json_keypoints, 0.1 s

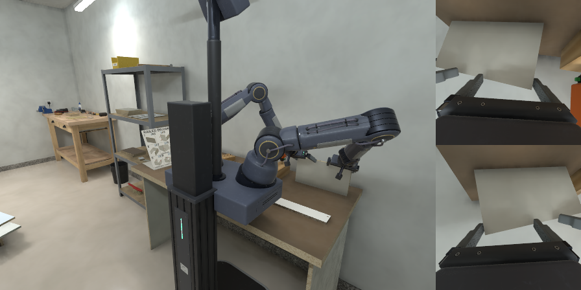R 582 -338 157, 78 28 -56, -23 96 16, 110. L 584 -150 157, 78 -30 -55, 24 96 -17, 110. Base. Camera -659 -594 597, 71 65 -27, 67 -74 -1
{"right": {"points": [488.4, -371.5, 223.3, 597.1, -400.5, 146.1, 567.6, -275.7, 167.0]}, "left": {"points": [490.3, -114.3, 222.8, 600.1, -87.7, 146.2, 568.6, -211.9, 168.3]}, "base": [0.0, 0.0, 0.000]}

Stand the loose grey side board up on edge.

{"right": {"points": [489.2, -365.6, 222.3, 598.6, -388.6, 144.1, 564.8, -265.5, 168.6]}, "left": {"points": [489.6, -119.2, 221.8, 599.3, -97.4, 143.6, 564.6, -220.1, 168.7]}, "base": [0.0, -0.1, 0.000]}
